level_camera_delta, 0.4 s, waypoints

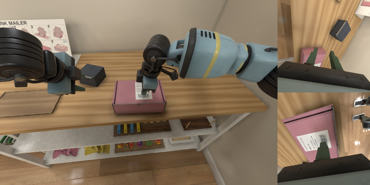R 23 362 342, -15 98 13, 3 14 -99, 0. L -212 277 309, 4 82 57, -10 -56 82, 40. Base. Head 0 47. Camera 467, 0 73 68, 100 0 0

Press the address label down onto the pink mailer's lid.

R500521498499500500501 L500501501500500500500 B500500500 E500500
